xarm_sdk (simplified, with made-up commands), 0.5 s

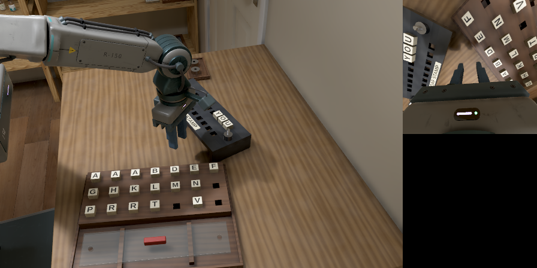R 581 -258 86, 0 0 -100, -73 -69 0, 30. Camera 449 -896 697, 21 70 -68, 95 -31 -2
arm.set_servo_cartesian([580.8, -257.7, 85.5, 180.0, -0.2, -46.7])
arm.set_gripper_position(230)

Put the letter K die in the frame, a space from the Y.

arm.set_servo_cartesian([464.9, -330.0, 72.5, 180.0, -0.1, -15.4])
